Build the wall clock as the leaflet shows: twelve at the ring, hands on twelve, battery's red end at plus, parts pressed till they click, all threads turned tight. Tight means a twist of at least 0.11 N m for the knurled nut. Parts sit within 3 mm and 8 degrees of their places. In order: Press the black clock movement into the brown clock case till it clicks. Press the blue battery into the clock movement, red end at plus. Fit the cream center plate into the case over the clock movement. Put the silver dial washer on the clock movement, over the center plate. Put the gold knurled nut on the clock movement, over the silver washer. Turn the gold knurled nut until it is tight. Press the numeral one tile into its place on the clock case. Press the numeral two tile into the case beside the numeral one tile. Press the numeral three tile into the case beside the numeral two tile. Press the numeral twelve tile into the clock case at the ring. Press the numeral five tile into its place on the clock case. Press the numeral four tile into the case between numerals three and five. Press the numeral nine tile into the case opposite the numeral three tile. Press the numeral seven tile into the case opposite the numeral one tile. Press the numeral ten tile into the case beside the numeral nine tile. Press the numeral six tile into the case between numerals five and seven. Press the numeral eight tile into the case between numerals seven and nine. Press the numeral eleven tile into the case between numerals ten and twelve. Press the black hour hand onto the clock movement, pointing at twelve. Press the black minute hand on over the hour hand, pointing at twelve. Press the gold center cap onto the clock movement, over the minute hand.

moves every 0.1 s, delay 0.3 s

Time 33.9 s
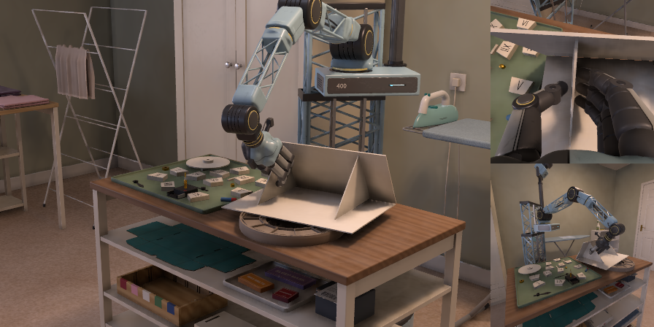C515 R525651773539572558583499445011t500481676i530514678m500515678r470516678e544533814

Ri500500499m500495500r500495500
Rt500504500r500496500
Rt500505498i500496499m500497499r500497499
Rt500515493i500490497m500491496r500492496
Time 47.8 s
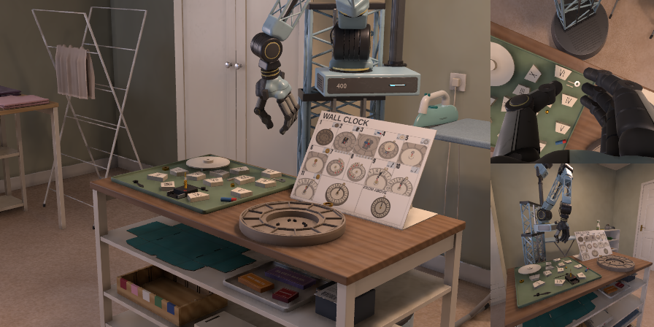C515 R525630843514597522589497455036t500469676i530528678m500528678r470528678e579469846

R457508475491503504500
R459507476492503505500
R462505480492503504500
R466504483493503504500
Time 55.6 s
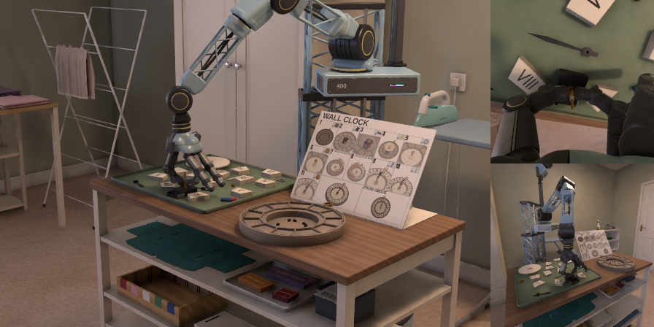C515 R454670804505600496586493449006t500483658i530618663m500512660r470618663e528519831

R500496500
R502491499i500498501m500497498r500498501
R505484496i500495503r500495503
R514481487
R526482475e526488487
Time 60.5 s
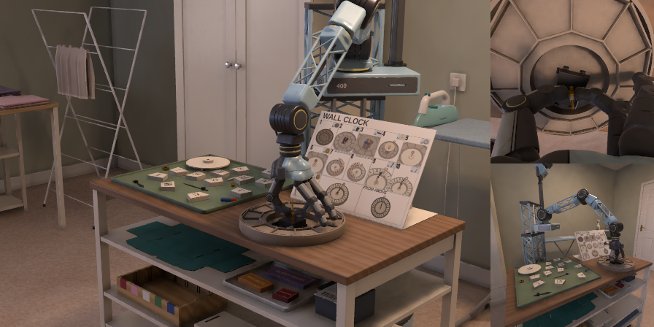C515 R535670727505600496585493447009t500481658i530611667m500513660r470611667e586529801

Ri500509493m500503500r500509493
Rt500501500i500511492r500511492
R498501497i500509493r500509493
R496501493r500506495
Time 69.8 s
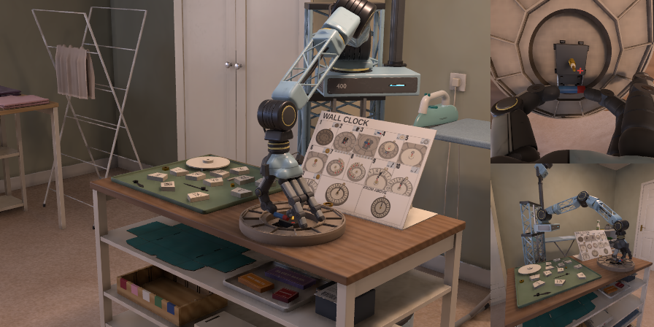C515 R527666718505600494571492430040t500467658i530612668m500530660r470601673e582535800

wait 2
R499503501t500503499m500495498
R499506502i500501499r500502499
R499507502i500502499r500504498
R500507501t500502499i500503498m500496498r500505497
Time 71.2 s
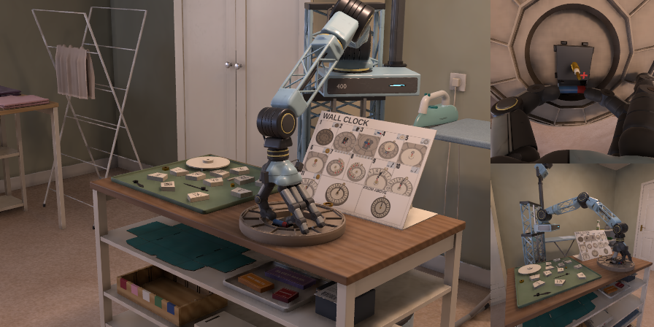C515 R527671719505600493571492430040t500467658i530617664m500531660r470610668e581538800

hold
hold
Ri500501500m500498499r500501500
R500499500t500500501i500502499m500499500r500499501
R500495500t500499500m500501500r500499501
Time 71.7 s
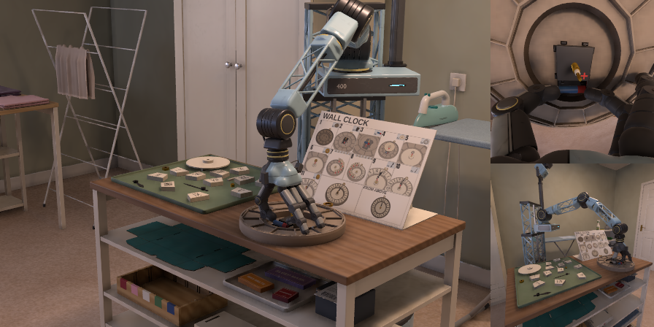C515 R527672719506600493571491430040t500467658i530613666m500531660r470611667e581538800

R500492500t500501500i500510492m500499500r500514490
R501494499t500502499i500506495m500497499r500510492
R502498497i500502499r500505496
R503501496t500503500i500504496m500497500r500504496
R503500497t500505500m500496500
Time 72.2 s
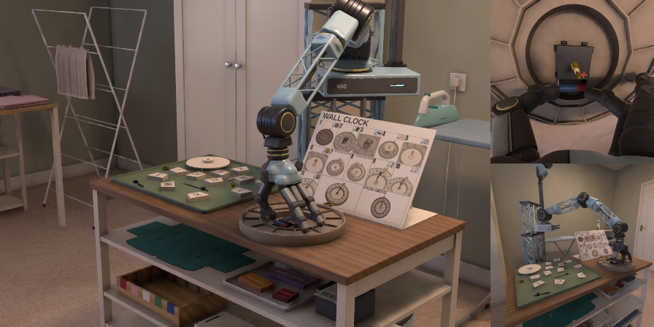C515 R527670719506600493571491430040t500467658i530619662m500531660r470617664e581537800

Rm500496500
Rm500495500
R500500500t500503500m500496500
Rt500503500m500496501
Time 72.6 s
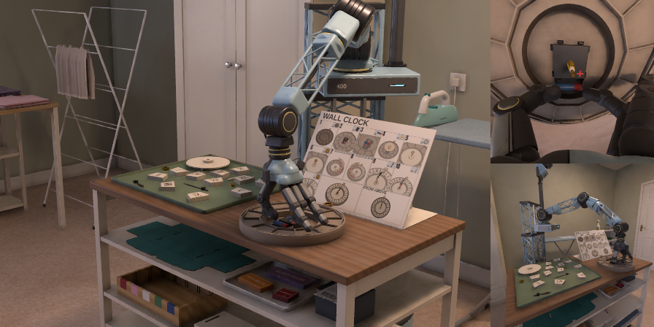C515 R528670718505600494571492430032t500471658i530620661m500527660r470619662e582537800

Rt500503500m500496500
Rt500504500m500496500
Rt500504500
Rt500501500m500499500
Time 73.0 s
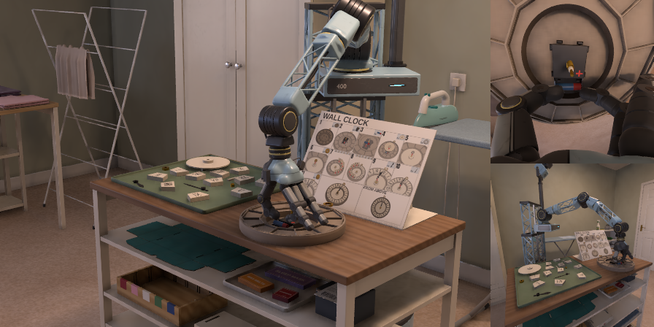C515 R528670718505600493571492430024t500474658i530619662m500522660r470620661e582537800

Rt500500499i500504497m500498499r500503497
Rt500500499i500505495m500500501r500505496
R500500500m500499500
R500502500t500501500i500501499m500498500r500503498
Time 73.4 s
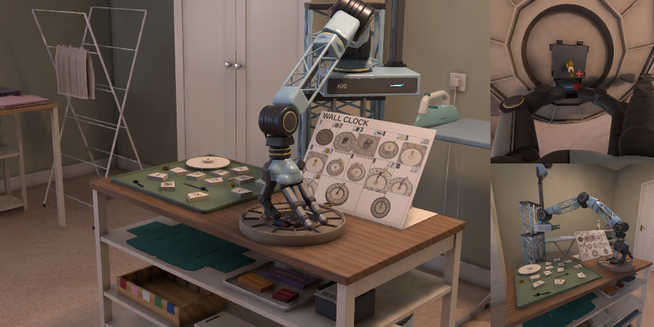C515 R528670718505600493571492430018t500477658i530619662m500519660r470620661e582537800

R500505500i500502498m500499500r500503497
R500506500t500502500m500501500
R500506500
R501508500m500501500
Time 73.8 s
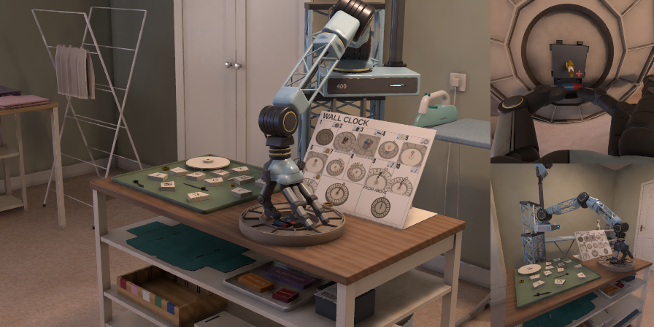C515 R528670718505600493571492430017t500477658i530624658m500517660r470622659e581538800

R501509499t500502501r500501499
R501508500
Rt500501501i500499502m500498500r500499501
Ri500496504r500495505
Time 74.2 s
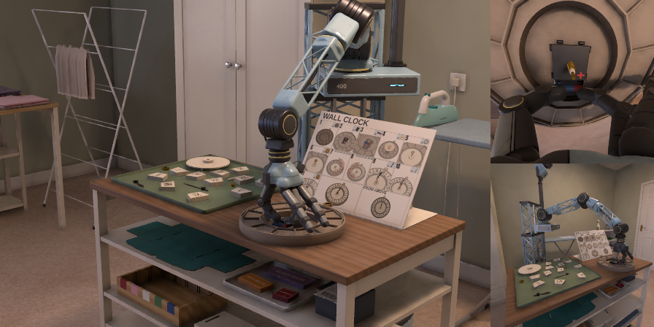C515 R527672718505600494571492430016t500479657i530624657m500518659r470624657e581540799

Ri500495505r500493506
R502506499i500494505r500493505
R502503499t500497501i500497502m500503500r500498502
R502500499t500492502i500502498m500509501r500503498
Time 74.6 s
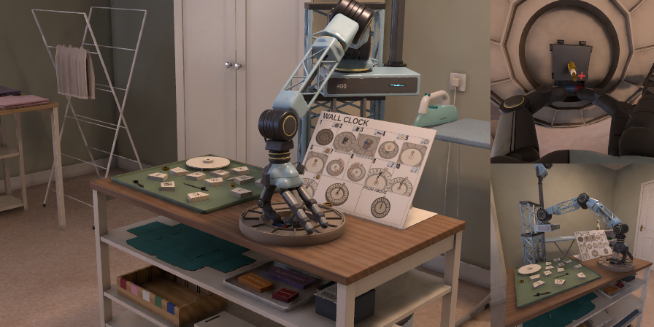C515 R527673718505600494571492430014t500480656i530623659m500517659r470622659e581540799

R501496499t500488503i500506495m500513501r500504496e504498500
R501491500t500489501i500506495r500504496
R500485500t500492501m500507500r500504496
R500479501t500501500m500498500r500503497
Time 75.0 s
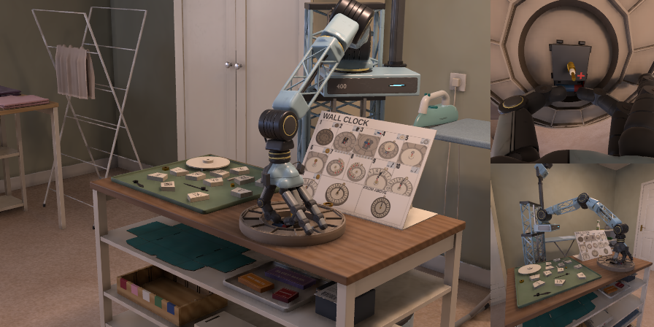C515 R528672717505600494571492430022t500476657i530620661m500522660r470621660e582539799

R499475502501501500500t500501500m500500499
R498474507t500498500m500502500r500503497
R492474521r500503497
R486476538500499500500t500497500r500506494e502463513
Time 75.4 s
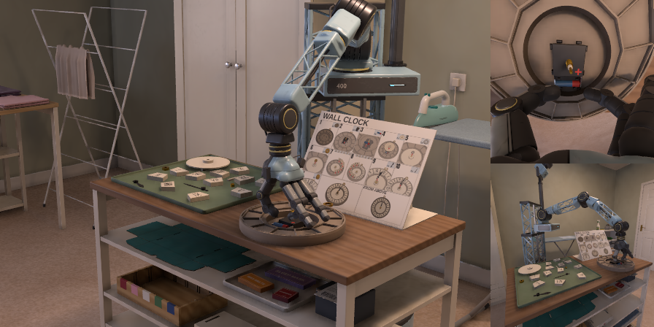C515 R528665718505600493571491430037t500469658i530625657m500529660r470620661e583533801

R481484551
R479495557501499501500
R478501560502498501500
R478503560e485475515
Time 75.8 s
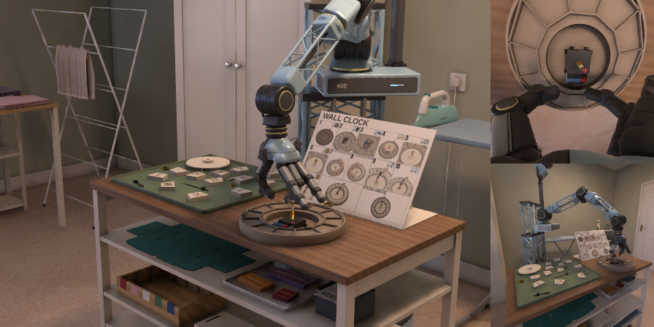C515 R524654729505600493571492430041t500467658i530625657m500531660r470618663e583518806

R479503560501499500500e483478515
R479503560501499500500e481480516
R478503560501499500500e479481517
R478502560501498500500e477483518
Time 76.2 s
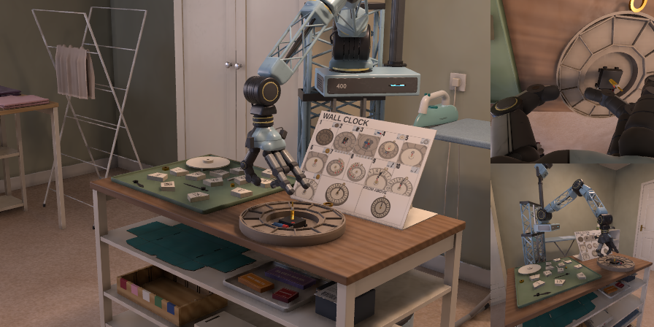C515 R514655755504600494573493432042t500466658i530625657m500531660r470619662e576506814

R479503559
R479503559501499500500
R478503560501499500500
R479503560501498500500e473489520
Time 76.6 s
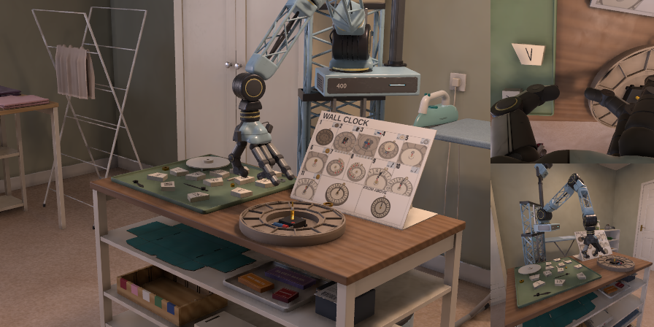C515 R505656781504600495575493434042t500466658i530625657m500531660r470619662e566498822

R478503560
R479503559501499500500
R478502560501499501500
R479502560501499501500e471494526
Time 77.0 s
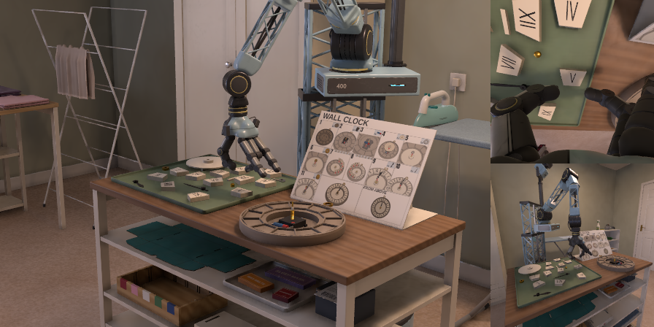C515 R496658807504600495576494436042t500466658i530625657m500531660r470619662e552492833

R480503559501499500500e471496526
R479503559501498500500e470497529
R478503560e469498531
R479503560501499500500e470499532
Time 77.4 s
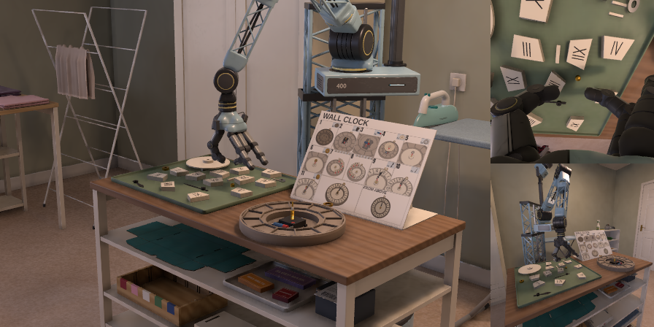C515 R487659834503600496577495437042t500466658i530625657m500531660r470619662e539489845

R479503559e471499534
R479503559501499500500e472501534
R480504557e474502533
R482506551500499501500e476504531
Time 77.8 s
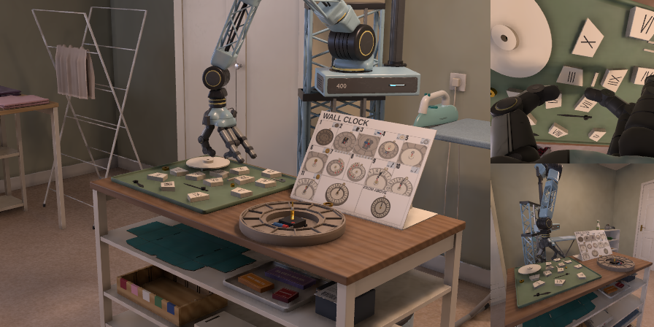C515 R477660860503600497579496439042t500466658i530625657m500531660r470619662e525488860

R487508538e479504528
R492508524e484504524
R496506511e490502516
R498504504e494501509
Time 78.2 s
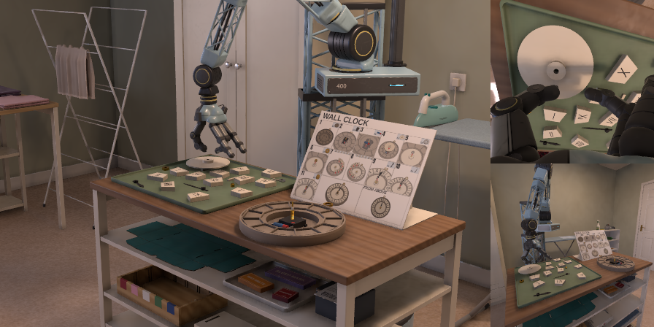C515 R469662883503600497580496440042t500466658i530625657m500531660r470619662e515489875

Re497500506
R500501500e498499506
Re499499506
Re499499506
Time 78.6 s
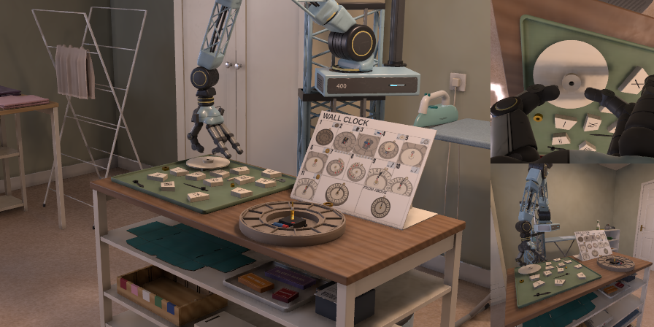C515 R468665888502600497580496440042t500466658i530625657m500531660r470619662e511490880

hold
hold
hold
R501506500e495503503
